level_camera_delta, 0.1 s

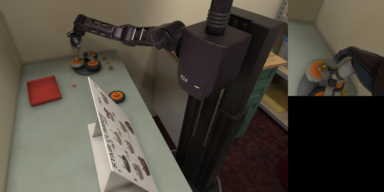R -383 600 1127, 1 100 0, -66 0 75, 33, tips 13 17 105, 20 62 105, 5 62 105, -8 34 56, -18 32 50. Base. Camera 746, 2 65 76, 100 -2 0

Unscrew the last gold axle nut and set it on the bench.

R488507490499494501499t500500500r500500500l501500500 B500500500
